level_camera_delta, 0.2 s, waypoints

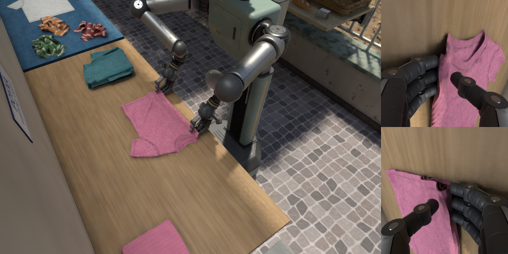R -181 1027 1125, -54 76 -36, 63 65 42, 16, tips 0 -17 145, 23 16 147, 0 16 147, -23 15 147. L 14 1026 835, -54 76 -36, -64 -65 -42, 17, tips 0 18 145, 23 -16 147, 0 -17 147, -23 -16 146. Base. Camera 1898, -1 77 64, 100 1 0

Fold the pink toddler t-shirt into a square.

R500500500500500500514t500493500i500505500m500506500r500505500 L500500499500500500513t500507500i500495499m500495500r500495500 B500500500
